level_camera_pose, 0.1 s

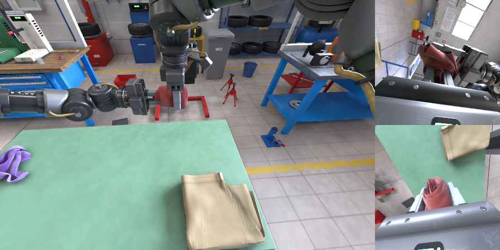R -33 282 399, -1 100 0, 0 0 -100, 51. L -63 267 395, 100 0 0, 0 -99 11, 14. Base. Head 0 45. Camera 1507, 0 71 71, 100 0 0
R492571350499600500500500400051 L484567349600500500500401511014 B500500500 E500500

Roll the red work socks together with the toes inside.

R492571350500600500500500400048
